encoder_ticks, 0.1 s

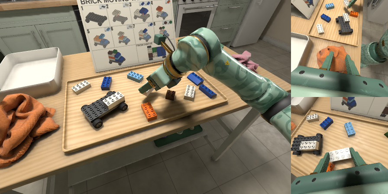R joints 68 46 -39 125 -153 103 -7, 567 -171 69, 52 34 -78, 55 -84 0, 62. L joints 104 56 -69 90 -93 104 -86, 567 232 150, 0 -61 -79, -100 1 -1, 37. Torso joints 166. Base. Head -21 45. Camera 225 -29 379, 66 -25 -71, -35 -94 0
2818,2572,1600,3466,303,3224,1973,62,3235,2689,1265,3075,986,3232,1070,37,166,0,0,2048,1812,2562

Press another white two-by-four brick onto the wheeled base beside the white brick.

2990,2530,1450,3492,276,3279,2137,48,3233,2689,1265,3074,986,3231,1069,37,167,0,0,2048,1811,2563
